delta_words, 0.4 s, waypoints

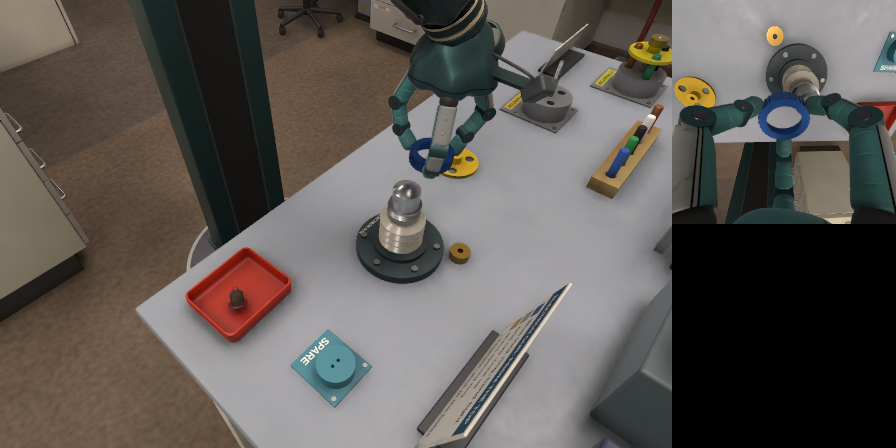R 111 352 437, -7 100 -3, -94 -7 -33, 48, tips 0 -32 152, 29 17 152, -27 16 152. Base. Camera 516, -2 74 67, 100 2 0

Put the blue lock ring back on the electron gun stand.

R left 28 down 16 near 22 ccw 12 close 15t500514495i480488492m520489491 B500500500
